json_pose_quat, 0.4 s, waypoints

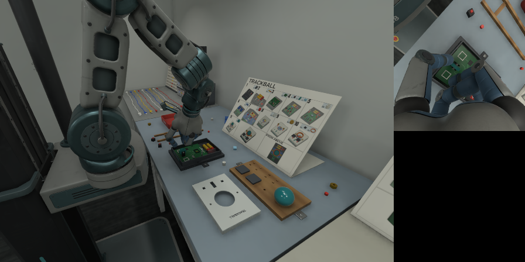R 316 -3 879, -8 41 -91, 100 3 -8, 38, tips 0 -29 158, -14 0 130, 0 28 158, 23 0 97. Base. Camera 118 -572 1224, 37 81 -45, 90 -43 -2
{"arm": {"position": [0.316, -0.003, 0.879], "rotation": [0.179, -0.686, -0.695, -0.121], "gripper": 0.038, "thumb": [0.000, -0.029, 0.158], "index": [-0.014, 0.000, 0.130], "middle": [0.000, 0.028, 0.158], "ring": [0.023, 0.000, 0.097]}, "base": [0.000, 0.000, 0.000]}

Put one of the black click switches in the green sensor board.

{"arm": {"position": [0.316, 0.000, 0.899], "rotation": [0.003, -0.694, -0.720, 0.003], "index": [-0.017, 0.000, 0.127], "ring": [0.023, 0.000, 0.098]}}
